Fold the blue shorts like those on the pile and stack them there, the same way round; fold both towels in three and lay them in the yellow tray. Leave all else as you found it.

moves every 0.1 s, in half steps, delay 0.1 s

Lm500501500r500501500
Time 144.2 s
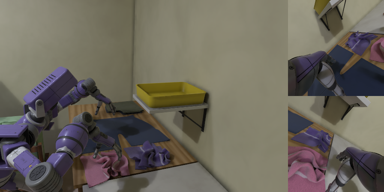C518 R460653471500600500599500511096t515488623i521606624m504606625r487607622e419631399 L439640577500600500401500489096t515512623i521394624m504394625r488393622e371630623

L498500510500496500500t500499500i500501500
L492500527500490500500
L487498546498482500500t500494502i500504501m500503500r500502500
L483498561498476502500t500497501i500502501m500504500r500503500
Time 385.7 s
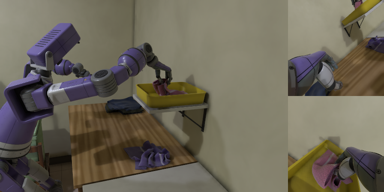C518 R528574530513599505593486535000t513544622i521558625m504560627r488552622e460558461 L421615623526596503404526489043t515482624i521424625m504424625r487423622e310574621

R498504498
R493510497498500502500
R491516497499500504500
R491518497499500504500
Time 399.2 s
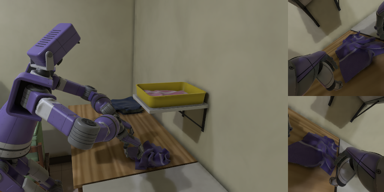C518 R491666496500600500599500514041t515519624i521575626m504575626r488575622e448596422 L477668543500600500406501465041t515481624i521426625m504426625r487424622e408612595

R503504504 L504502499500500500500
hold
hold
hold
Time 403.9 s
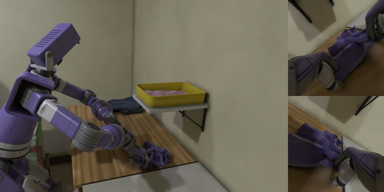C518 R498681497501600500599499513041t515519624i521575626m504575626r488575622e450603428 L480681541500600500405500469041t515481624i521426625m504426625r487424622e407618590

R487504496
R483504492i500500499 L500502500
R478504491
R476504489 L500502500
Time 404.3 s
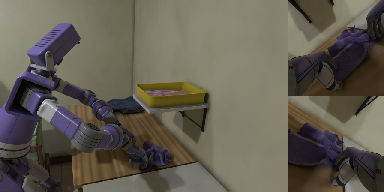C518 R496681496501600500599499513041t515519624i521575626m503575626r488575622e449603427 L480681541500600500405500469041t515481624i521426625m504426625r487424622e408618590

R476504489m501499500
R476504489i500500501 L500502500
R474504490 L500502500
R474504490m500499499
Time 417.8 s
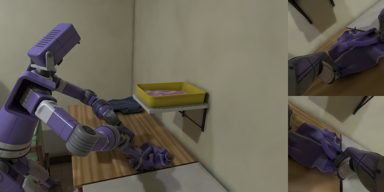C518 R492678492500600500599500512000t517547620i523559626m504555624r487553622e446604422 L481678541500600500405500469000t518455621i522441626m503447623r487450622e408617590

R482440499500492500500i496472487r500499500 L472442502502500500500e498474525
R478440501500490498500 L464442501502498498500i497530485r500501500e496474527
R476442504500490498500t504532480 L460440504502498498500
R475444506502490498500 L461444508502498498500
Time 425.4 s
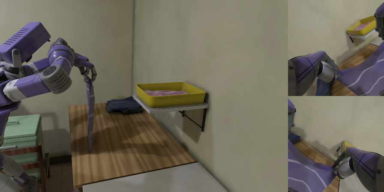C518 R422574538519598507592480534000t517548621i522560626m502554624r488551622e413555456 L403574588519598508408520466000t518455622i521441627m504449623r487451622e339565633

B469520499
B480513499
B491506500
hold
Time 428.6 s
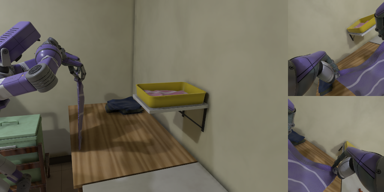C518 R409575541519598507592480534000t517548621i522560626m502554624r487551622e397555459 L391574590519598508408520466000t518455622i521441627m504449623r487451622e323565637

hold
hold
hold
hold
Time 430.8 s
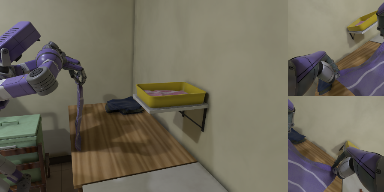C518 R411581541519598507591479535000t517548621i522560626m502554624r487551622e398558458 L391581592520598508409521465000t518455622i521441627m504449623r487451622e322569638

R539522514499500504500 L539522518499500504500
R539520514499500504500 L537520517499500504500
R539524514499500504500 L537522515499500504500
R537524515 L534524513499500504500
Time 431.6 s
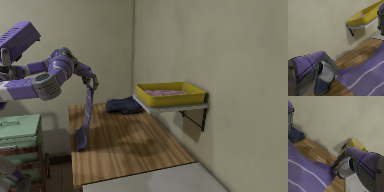C518 R426591547515599506592484535000t517548621i522560626m502554624r487551622e400565461 L406591598514599506408515465000t518455622i521441627m504449623r487451622e326575636

R530530512 L532532513500500502500e508508497
R530530512500500502500 L530532514
R530530512 L530530512
R532530511 L530530512
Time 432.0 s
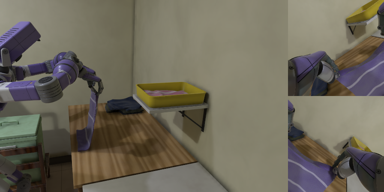C518 R432598549513599505593486535000t517548621i522560626m502554624r487551622e401568464 L413598600513599505407514465000t518455622i521441627m504449623r487451622e328577635

R532530511 L530530512
R530532512 L530530512
R530532512 L530532512
R530534512e501510510 L530532512
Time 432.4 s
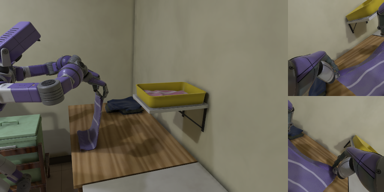C518 R439604552512599505593487535000t517548621i522560626m502554624r487551622e402572466 L419604603513599505407514465000t518455622i521441627m504449623r487451622e331580634

R528532512 L530532512
R526526510 L526528510
R522524509 L521526507
R517518506 L515518506
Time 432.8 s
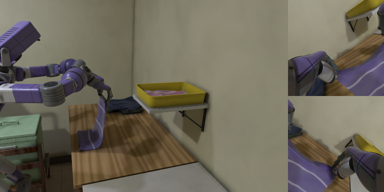C518 R445611554512599504593487535000t517548621i522560626m502554624r487551622e402575469 L426611605513599505407514465000t518455622i521441627m504449623r487451622e333583632

R510512502 L511512504
R504506501 L506506501
R502502502
hold
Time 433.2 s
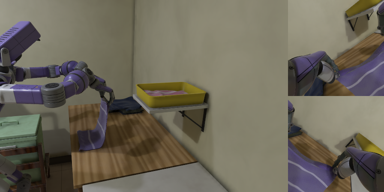C518 R447613555513599505593487535000t517548621i522560626m502554624r487551622e402576470 L428614606513599505407514465000t518455622i521441627m504449623r487451622e334584631

R500500500
hold
hold
hold
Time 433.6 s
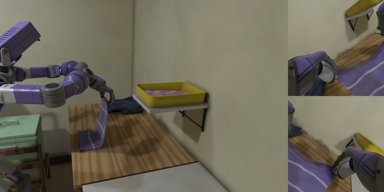C518 R447614555513599505593486535000t517548621i522560626m502554624r487551622e402576470 L428614606513599505407514465000t518455622i521441627m504449623r487451622e334584631

hold
hold
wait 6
R493492497 L492492499
R485482494 L483484496
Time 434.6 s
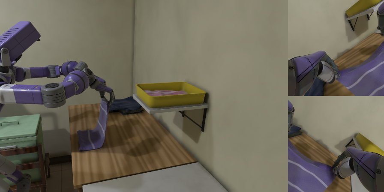C518 R447613555513599505593487535000t517548621i522560626m502554624r487551622e402576470 L428613606513599505407514465000t518455622i521441627m504449623r487451622e334584632

R476474491 L475474494
R470468490 L471468492
R468466489 L467466493
R464462489 L464462491498500500500
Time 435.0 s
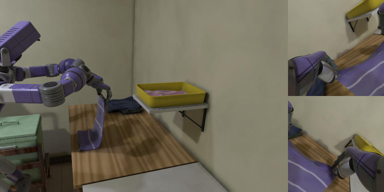C518 R442608553513599505593486535000t517548621i522560626m502554624r487551622e402574468 L423608605513599505407514465000t518455622i521441627m504449623r487451622e332583633

R464462487 L464462489
R464460487 L464460489e483476511
R466462487500498500500e496476486 L464460489
R466460487e494470489 L464460487
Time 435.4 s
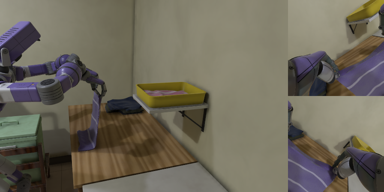C518 R435600551513599505593486535000t517548621i522560626m502554624r488551622e401571465 L415600603513599505408514465000t518455622i521441627m504449623r487451622e328579635

R466460487500500498500 L466460487500500500500
R466460487502500498500 L468460487502500498500
R466462487502500498500 L468462487502500498500
R468458487502500498500 L466460487502500498500
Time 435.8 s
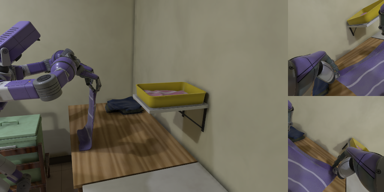C518 R428592548515599506592484536000t517548621i522560626m502554624r487551622e400566462 L408592600514599505408515465000t518455622i521441627m504449623r487451622e326575637

R468460487500500498500 L466460489502500498500
R466460487499500496500 L466458487502500498500
R466460487502500498500 L468460487500500498500
R468460487502500498500 L468460487500500498500
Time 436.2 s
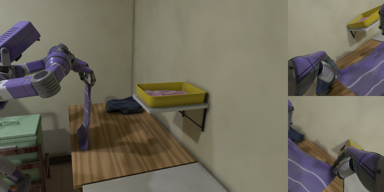C518 R421583545517598506592482535000t517548621i522560626m502554624r487551622e399562461 L401583597517598506408518465000t518455622i521441627m504449623r487451622e324571637

R468460487502500498500 L466460487501500496500
R466460487501500496500 L466460487
R464460487e489468494 L464460487502500498500
R466462487499500496500e490470498 L466462487502500498500
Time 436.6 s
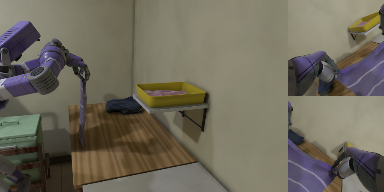C518 R414575543519598508591479535000t517548621i522560626m502554624r487551622e398557460 L394575595519598507409520465000t518455622i521441627m504449623r487451622e322567638

R468466487501500496500e491478497 L468466487501500496500
R470474488e493482497 L472474490e488480498
R476482491502500498500e491480493 L478482491502500498500e486480502
R483490494e491482493 L483488494502500498500e486482502
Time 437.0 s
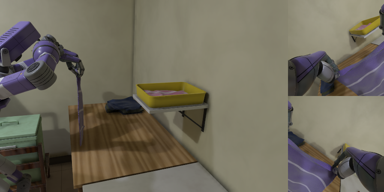C518 R407569540522597509591477535000t517548621i522560626m502554624r487551622e396552459 L388568592521597508409523465000t518455622i521441627m504449623r487451622e321563638

R491494497500500498500 L490494498
hold
R500500500
L502500500
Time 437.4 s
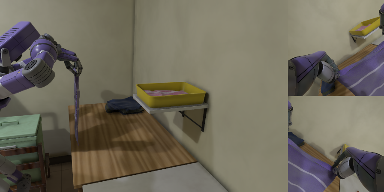C518 R406567540523597509591476535000t517548621i522560626m502554624r487551622e395550458 L386567592523597508409524465000t518455622i521441627m504449623r487451622e319561638

hold
hold
L500500498
L502500498
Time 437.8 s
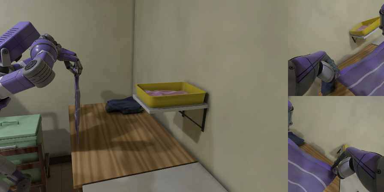C518 R406567540523597509591476535000t517548621i522560626m502554624r487551622e395550458 L386567592522597508409524465000t518455622i521441627m504449623r487451622e319561638

hold
hold
hold
hold
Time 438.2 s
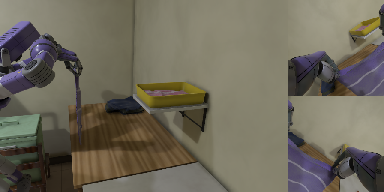C518 R406567540523597509591476535000t517548621i522560626m502554624r487551622e395550458 L386567592522597508409524465000t518455622i521441627m504449623r487451622e319561638

hold
hold
hold
hold
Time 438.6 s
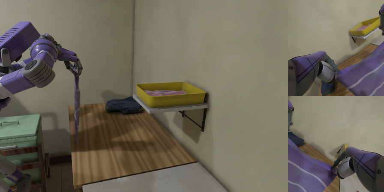C518 R406567540523597509591476535000t517548621i522560626m502554624r487551622e395550458 L386567592522597508409524465000t518455622i521441627m504449623r487451622e319561638

hold
hold
hold
hold
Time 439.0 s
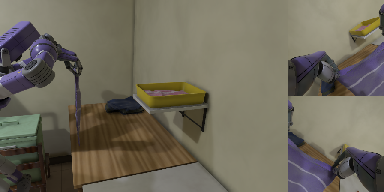C518 R406567540523597509591476535000t517548621i522560626m502554624r487551622e395550458 L386567592522597508409524465000t518455622i521441627m504449623r487451622e319561638

hold
hold
hold
hold
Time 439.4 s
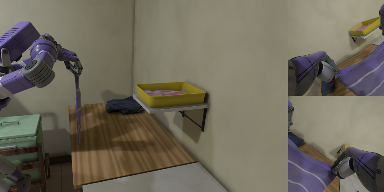C518 R406567540523597509591476535000t517548621i522560626m502554624r488551622e395550458 L386567592522597508409524465000t518455622i521441627m504449623r487451622e319561638

hold
hold
hold
hold
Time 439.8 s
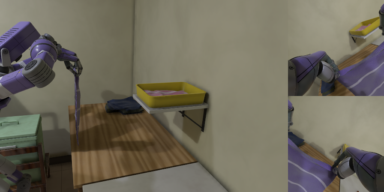C518 R406567540523597509591476535000t517548621i522560626m502554624r487551622e395550458 L386567592522597508409524465000t518455622i521441627m504449623r487451622e319561638

hold
hold
hold
hold
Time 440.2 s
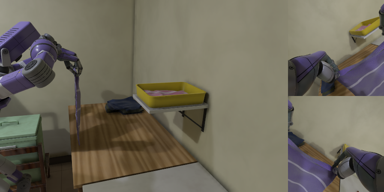C518 R406567540523597509591476535000t517548621i522560626m502554624r487551622e395550458 L386567592522597508409524465000t518455622i521441627m504449623r487451622e319561638

hold
hold
hold
hold
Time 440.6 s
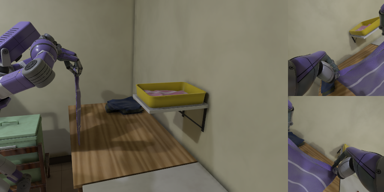C518 R406567540523597509591476535000t517548621i522560626m502554624r487551622e395550458 L386567592522597508409524465000t518455622i521441627m504449623r487451622e319561638

hold
hold
hold
hold
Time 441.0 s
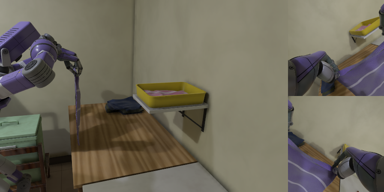C518 R406567540523597509591476535000t517548621i522560626m502554624r487551622e395550458 L386567592522597508409524465000t518455622i521441627m504449623r487451622e319561638

hold
hold
hold
hold
hold
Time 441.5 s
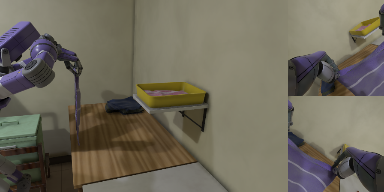C518 R406567540523597509591476535000t517548621i522560626m502554624r487551622e395550458 L386567592522597508409524465000t518455622i521441627m504449623r487451622e319561638

hold
hold
hold
hold
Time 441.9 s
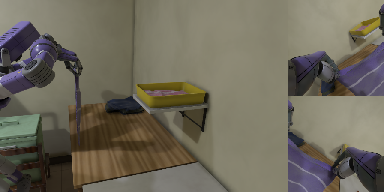C518 R406567540523597509591476535000t517548621i522560626m502554624r488551622e395550458 L386567592522597508409524465000t518455622i521441627m504449623r487451622e319561638

hold
hold
R509504503 L509504503
R517510508500500502500 L517510508500500502500
R528516512499500504500 L528518510499500504500
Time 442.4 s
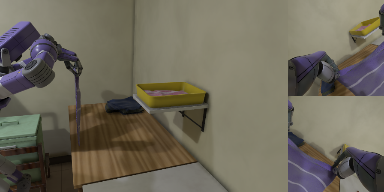C518 R406568540523597509591476535000t517548621i522560626m502554624r488551622e395550458 L387568592523597508409524465000t518455622i521441627m504449623r487451622e319561638

R535520515499500504500 L534520513
R539522516499500504500 L539522514498500502500
R541522516499500504500 L541520516499500504500
R543520518499500504500 L543520516
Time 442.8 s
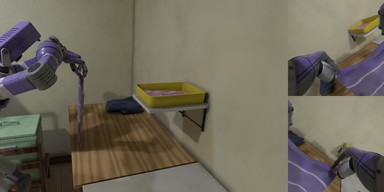C518 R413572542520598508591479535000t517548621i522560626m502554624r487551622e396553460 L393572594520598508409521465000t518455622i521441627m504449623r487451622e322564637

R545520517 L543522518498500502500
R543522516500500502500e505512509 L543522518498500502500
R541524516499500504500e506512511 L543524516499500504500
R541526516e506512511 L541526514
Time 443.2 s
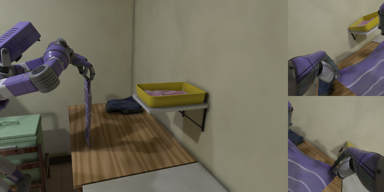C518 R422576546517598507592482535000t517548621i522560626m502554624r487551622e398556462 L402576598517598506408518465000t518455622i521441627m504449623r487451622e325567636

R539530514498500502500 L539530514498500502500
R539532514500500502500 L537532515498500502500
R537534515500500502500 L537534515
R534532513500500502500 L536532513500500502500
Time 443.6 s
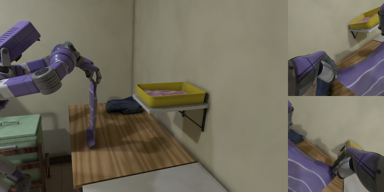C518 R430582549514599505592485535000t517548621i522560626m502554624r487551622e399560465 L410582601514599505408515465000t518455622i521441627m504449623r487451622e328569635

R534532513 L537534515
R536534513 L534534513e511508494
R537536515500500500500 L534534513
R534536513 L534534513
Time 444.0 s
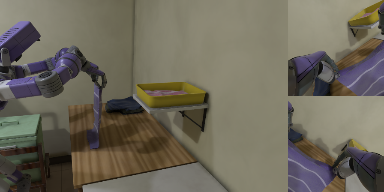C518 R437589552513599505593486535000t517548621i522560626m502554624r487551622e401564467 L418589603513599505407514465000t518455622i521441627m504449623r487451622e331572634

R532532513 L534534513
R534534513e502510512 L534536513
R534534513e502510512 L532534513
R528532512 L528532512
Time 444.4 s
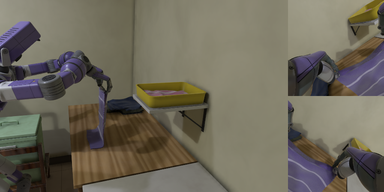C518 R445596555513599505593486535000t517548621i522560626m502554624r487551622e402567470 L425596606513599505407514465000t518455622i521441627m504449623r487451622e334575632

R524532509 L524532511
R519518507 L519518507
R513516504 L513514504
L506506501
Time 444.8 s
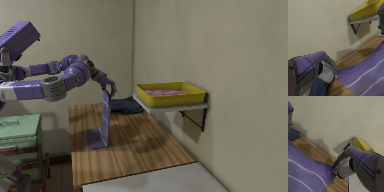C518 R450603557513599505593486535000t517548621i522560626m502554624r487551622e402570473 L431603608513599505407514465000t518455622i521441627m504449623r487451622e336578630

R502502502
hold
hold
hold
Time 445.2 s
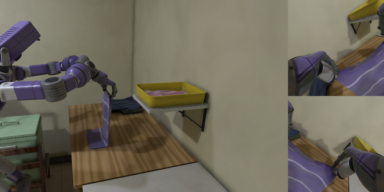C518 R451603557513599505593486535000t517548621i522560626m502554624r487551622e402571473 L431603608513599505407514465000t518455622i521441627m504449623r487451622e336578630

hold
hold
hold
hold
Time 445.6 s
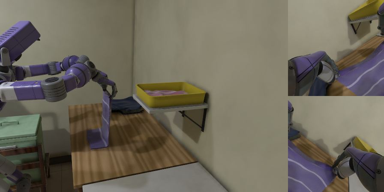C518 R451603557513599505593486535000t517548621i522560626m502554624r487551622e402571473 L431603608513599505407514465000t518455622i521441627m504449623r487451622e336578630

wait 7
R498500500 B501500500
R496500499 L496500499 B502500500
R493500497 L493500497 B504500500
R489500496 L489500496 B505500500
R487500496 L487500496 B507500500
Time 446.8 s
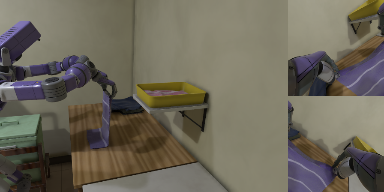C518 R451603557513599505593486535000t517548621i522560626m502554624r488551622e403571473 L431603608514599505407515465000t518455622i521441627m504449623r487451622e336578631

R485500494 L483500494 B509500500
R481500493 L481500493 B511500500
R478502491 L480502491 B512500500
R474500490 L476500489 B513500500
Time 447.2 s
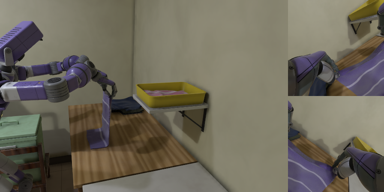C518 R451603557513599505593486535000t517548621i522560626m502554624r488551622e406571472 L431603609514599505407515465000t518455622i521441627m504449623r487451622e338579634

R474500490 L474500490 B514500500
R472500488 L470500488 B515500500
R470500488 L470500488498500502500 B516500500
R470500488 L470500488 B516500500
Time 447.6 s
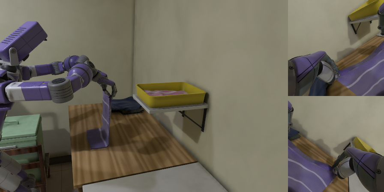C518 R450603557513599506593485535000t517548621i522560626m502554624r488551622e411571471 L431603608514599506408515465000t518455622i521441627m504449623r487451622e340579638

R468500489e498492484 L468500489 B517500500
R468500487 L468500489e483496511 B517500500
R470500488 L470500488500500500500e485494508 B517500500
R470498488 L470498488e483494509 B517500500
